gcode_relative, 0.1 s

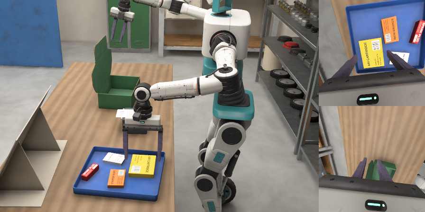R 646 -200 263, 23 12 -97, -97 -6 -24, 40. L 314 620 56, -2 13 -99, 99 10 0, 115. Base. Camera 58 1769 868, 15 -88 -45, -98 -18 2

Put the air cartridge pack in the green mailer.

T2 G91 G1 X0.3 Y0.4 Z-0.3
